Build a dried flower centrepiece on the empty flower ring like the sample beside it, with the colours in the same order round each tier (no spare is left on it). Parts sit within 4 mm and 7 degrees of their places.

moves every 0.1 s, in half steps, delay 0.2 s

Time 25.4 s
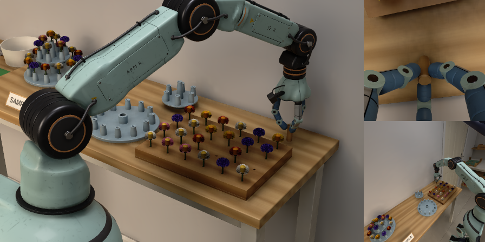C530 R572711609500600500476500597012t500487646i511507647m486508646e504616565

hold
Ri484491490
Rm517491490
R500498500t500514493i483491489m518490489
R500488500
R498472501i482490488m519489488
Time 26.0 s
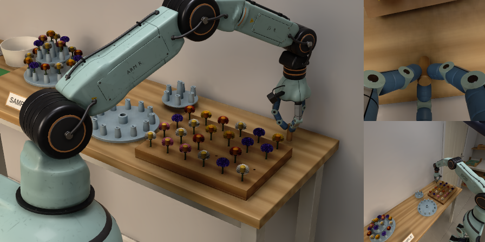C530 R572711609500600500476500597010t500488646i511506646m487507646e504616565

R489448501t500514492
R475430505
R449426511t500515492i481489487m520489487
R424434515m521488487
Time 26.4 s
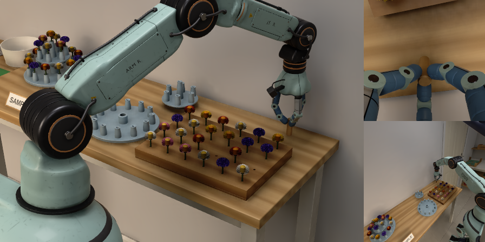C530 R572705609500600500476500597010t500488646i511506646m487507646e503613565

R406448521t500516491i480488486m522488486
R397464521t500517491i479488485m523487485
R395480522
R395488522
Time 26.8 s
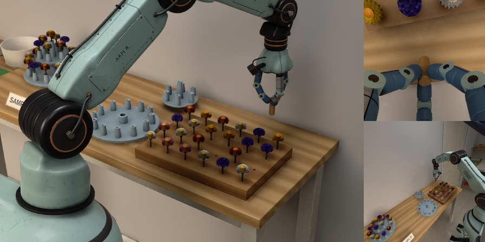C530 R557691612501600500476500597010t500488646i511506646m487507646e491597563

R393494521
R393498521
R391500522
R392500524
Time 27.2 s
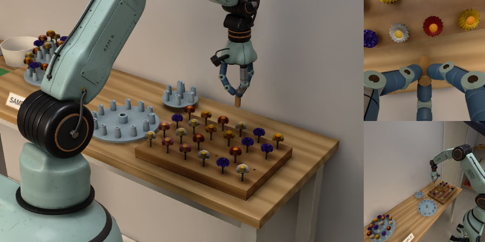C530 R533687617501600500476500597010t500488646i511506646m487507646e477586561

R392500524
R393500521
R393500521501500502500
R392500524
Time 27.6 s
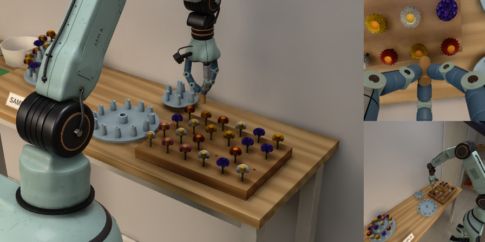C530 R510687621501600500476501597010t500488646i511506646m487507646e466580560

R394500523
R394500523
R394502523
R394508523
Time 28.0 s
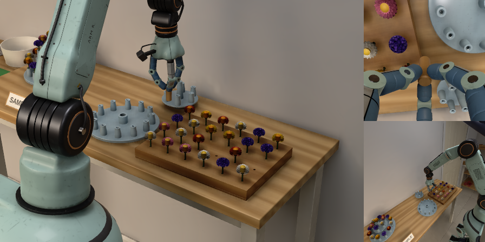C530 R486687626501600500476500597010t500488646i511506646m487507646e457576559

R402522521
R416536518
R447542512
R475540505
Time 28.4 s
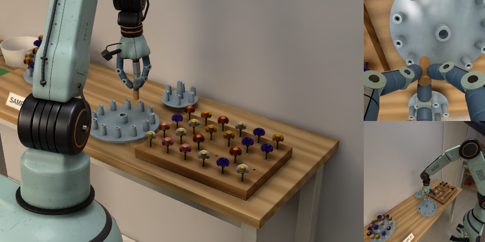C530 R463690630501600500476501597010t500488646i511506646m487507646e450575561

R494524501
hold
hold
hold
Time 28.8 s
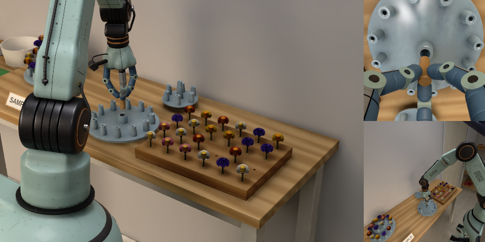C530 R455697631500600500476501597010t500488646i511506646m487507646e448578566

R499506498502500499500
R499512498503500496500
R497512499503500496500
R496512500503500496500
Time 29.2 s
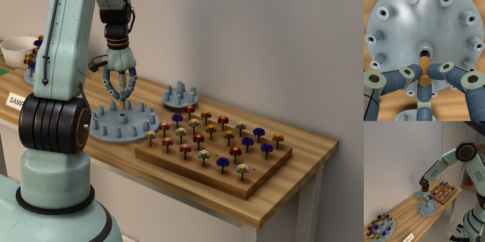C530 R455698631501600500476500597010t500488646i511506646m487507646e448578566

R497512499
R499510498
R502510499
R502510499
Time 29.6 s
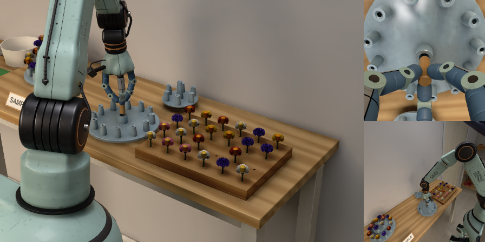C530 R455701631503600502476499597010t500488646i511506646m487507646e448578566

R500510500
R500508500
R500510500t499517490i479488486m522486484
R500512500
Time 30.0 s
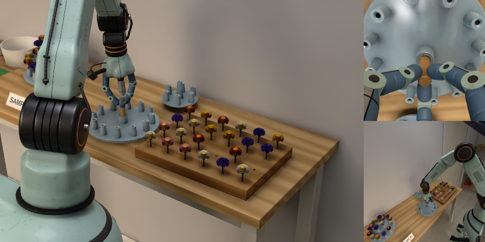C530 R455703631503600502476499597009t500488646i511506646m487507646e448579567

hold
R500510500
hold
R500508500
hold
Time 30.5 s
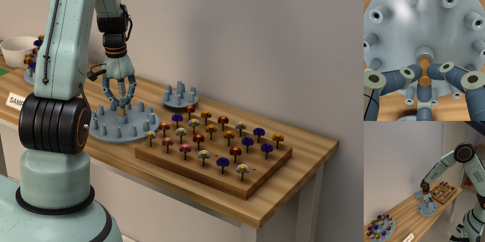C530 R455703631503600502476499597009t500489645i511506646m487507645e448579568

R500504500
R500500500t499513493i484491490m517489489
R500498500t500504498i494497497m506496497
Rt500499500i501500500m499500500
R500500500t500497500i503501500m498501500
Rt500495500i504502500m496502500
Rt500493500i506504500m495503500
Rm495503500
Rm498501501
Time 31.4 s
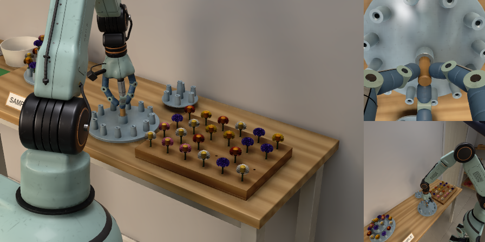C530 R455703631503600502476499597016t500485646i513507646m485509646e448579568

R500498500t500498501
R500490500
R500480500
R500476500
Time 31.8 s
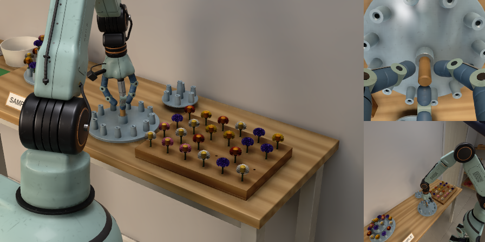C530 R455703631503600502476499597027t500479646i518511646m481511647e448579568

R500478500
R500486500
hold
hold
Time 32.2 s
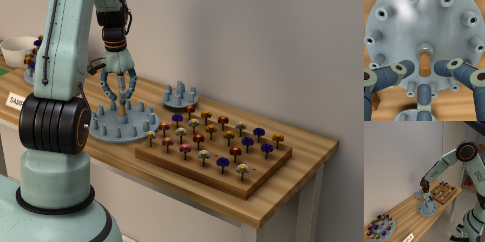C530 R455698631503600502476499597027t500478647i518511646m481511647e448577565

Rt500506500i496498501m505497500
hold
Rt500506500i496497500m505497500
Rt500506500i495496500m505497500
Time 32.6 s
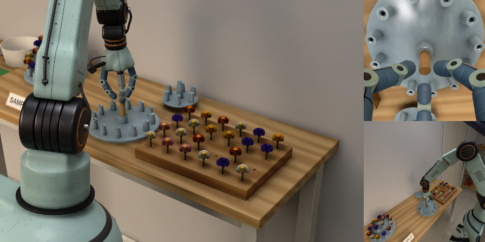C530 R455698631503600502476499597023t500481647i517510647m483510647e448577565

Rt500506500i495497500m505497500
Rt500506500i495497500m505497500
Rt500506499i494497499m506497499
Rt500506499i494497499m506497499
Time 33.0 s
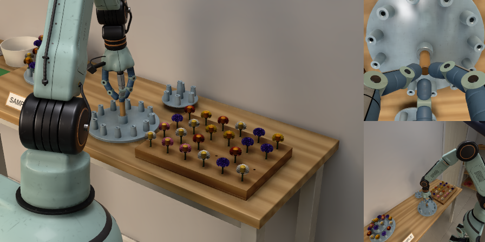C530 R455698631503600502476499597009t500489647i512507647m489506647e448577565

R500502500i495497500m505497500
R500506500t500501499i498499499m502499499
R500512500t500505498i494496497m506496497
R500516500m506496496
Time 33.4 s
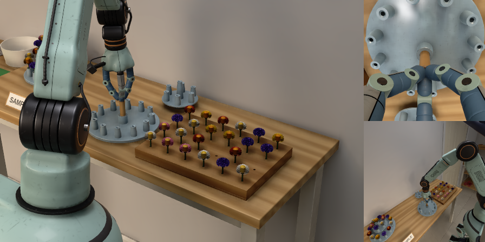C530 R455698631503600502476499597000t500493647i507505648m493504648e448577565

R500518500
R500524500i494497497
R499526498
R501530497t500507497i491496496m509496496
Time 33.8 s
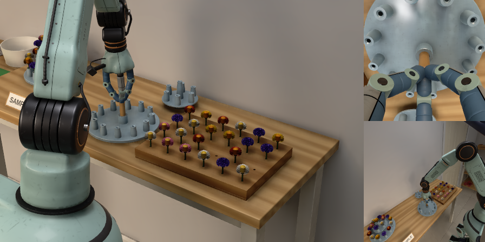C530 R455699631503600502476498597000t500493647i507504647m493503647e448578566

R501532497
R501532497i491495495
R499532498t500508496i490494494m509495496
R499532498i489493494m510494495
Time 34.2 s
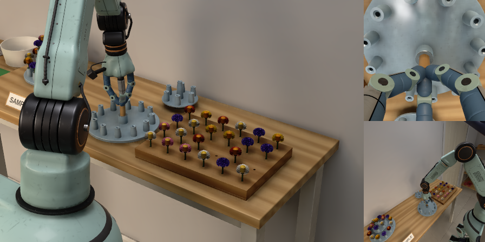C530 R455702631503600503476498597000t500494647i507505647m494504646e448579567

R499534498t500509495i488493492m511493494
R499536498t500510494i487492491m512493493
R500540500t500511494i486491491m513492493
R500540500t500512494i485491490m513492493
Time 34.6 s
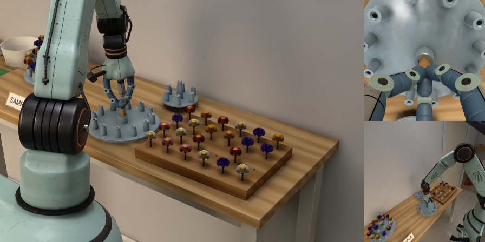C530 R455704631503600503476498597000t500494647i507505647m495504645e448579569

Ri483490490m513491493
Rt500513494i482489489m514490492
Rt500514493i481488488m515490491
Rt500514492i481488487m516489490
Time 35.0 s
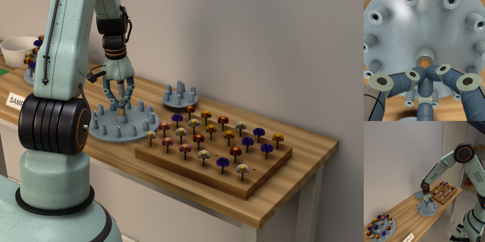C530 R455704631503600503476498597000t500495646i507505647m496504644e448580569

R502530499t500515492i480487486m517488489
R502516499t500516491i479486485m518488488
R502498499497500502500i478486484m519487488
R502480499t500517490i477485483m520487486
R511464499t500514492i481488486m517489488
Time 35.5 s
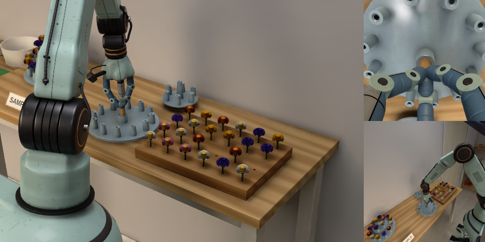C530 R455704631503600502476499597000t500495646i507505647m496504645e448580569

R526456497t500500496i495497494m503497495
R550462495t500484500i512507499m486507500
R577476493498500501500t500479500i517510500m481510501
R595486493i516510502
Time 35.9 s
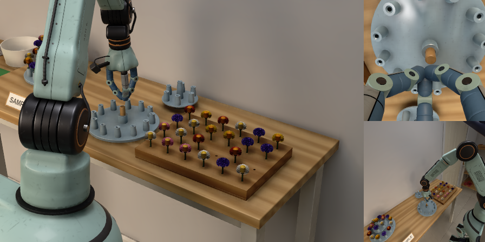C530 R459697630502600501476499597000t500492646i507504646m495503645e449577565

R598492491498500501500
R598492491
R600492490500500500500
R596496492
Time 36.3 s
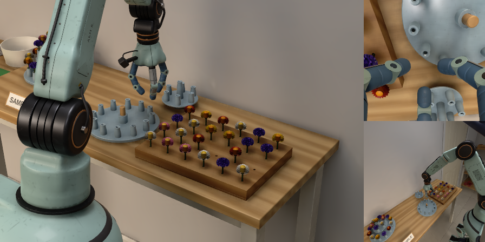C530 R479693629501600501476500597037t500473646i523513646m477513646e455578563

R592502492500500500500
R574510493
R545520495
R520520498497500499500
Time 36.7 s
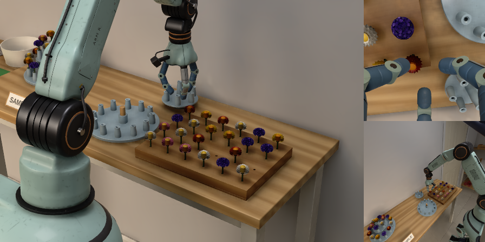C530 R499693628500600501476499597039t500472646i524514647m476514646e463581564

R507510501
R503504501500500500500
hold
R497500499
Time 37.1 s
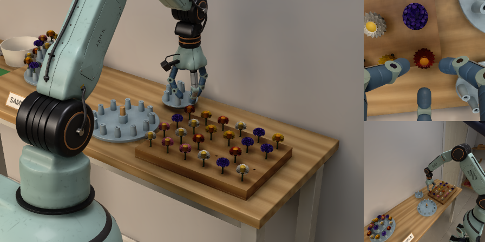C530 R504696627500600500476500597039t500472646i524514647m476514646e467584566

R497504499
R500514500
R500526500
R499532498
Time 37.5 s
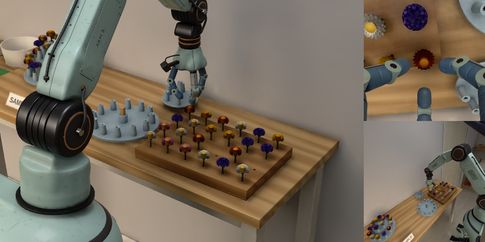C530 R504697627500600500476500597039t500472646i524514647m476514646e467584566

R497532499
R500530500
R500524500t500504500i496497500m504498500
R500514500
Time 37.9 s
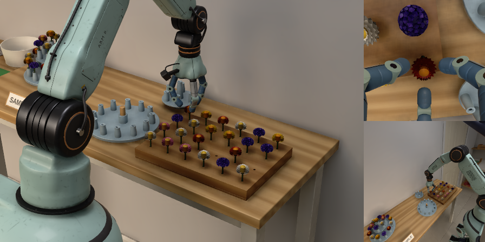C530 R503703627500600500476500597039t500472646i524514647m476514646e468586568

R500506500t500504500i496497500m504498500
R500502500t500504500i495498500m504498500
Rt500504500i495498500m504498500
Rt500499500i499500500m501500500
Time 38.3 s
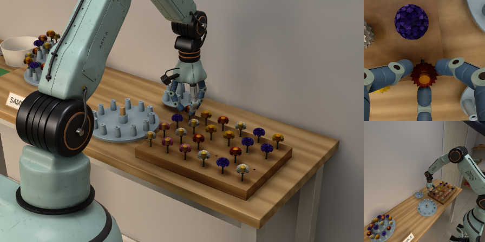C530 R504706627500600500476500597030t500477646i520511647m480512646e469587570

Rt500503499i495497498m505497498
R500494500t500504498i494496497m506496497
R500480500m505497497
R496462500
R488448502
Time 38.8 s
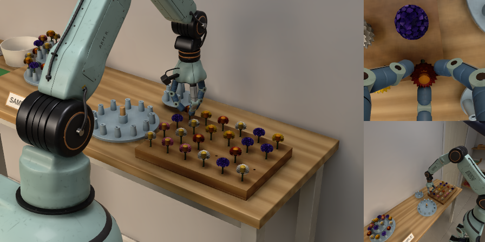C530 R504705627500600500476500597028t500478646i519510647m481511647e469587570

R468444509
R438454517
R413468524
R404478529500500500500
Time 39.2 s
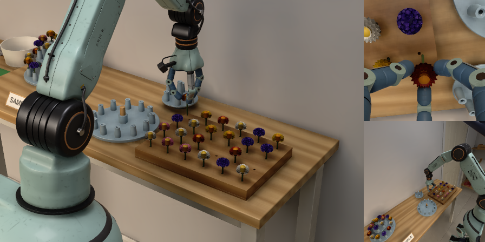C530 R500695628500600500476500597027t500478646i519510647m481511646e465583566

R401484528
R401488528
R401486528
R401486528
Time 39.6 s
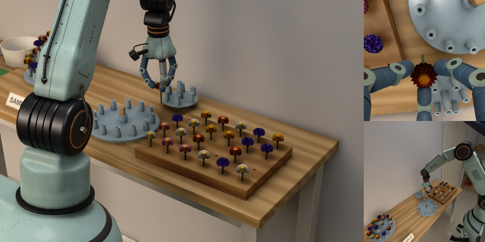C530 R480690633500600500476500597027t500478646i519510647m481511646e456579564

R401488528
R401488528
R406496528
R411506525
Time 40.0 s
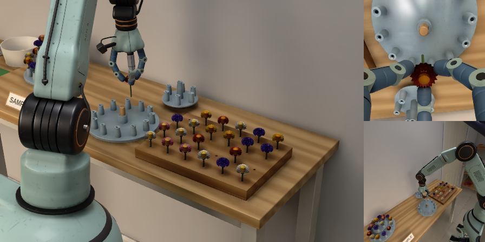C530 R458687639500600500476500597027t500478646i519510647m481511646e449578566

R431518520
R462530510
R486528503
hold
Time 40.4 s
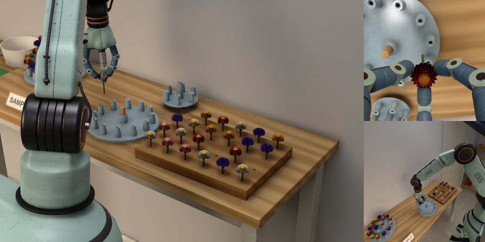C530 R440688644500600500476501597027t500478646i519510647m481511646e442580570

R500504500
R500500500502502499500
hold
R500500500500500500500
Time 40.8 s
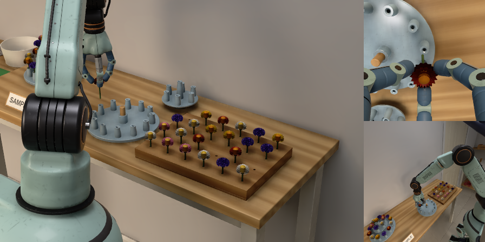C530 R438692644500600500476500597027t500478646i519510647m481511646e442581572

R500504500503500501500
R497508499509500500500
R496512497511500499500
R498516497
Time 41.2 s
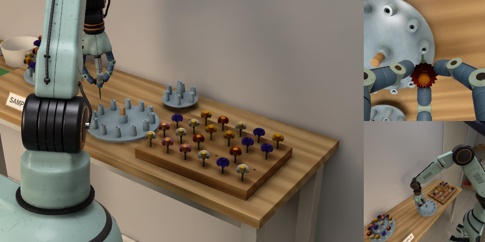C530 R438692644500600501476499597027t500478646i519510647m481511646e442581571

R499520498503500501500m504498499
R500522500
R500526500
R500530500
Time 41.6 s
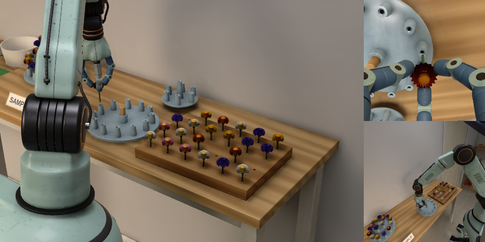C530 R437695644500600506477494597027t500478646i519510647m481511646e442580571

R500528500
R500526500
R500522500t500502499i497498498m502499499
R500512500t500499500i500499500m501500500
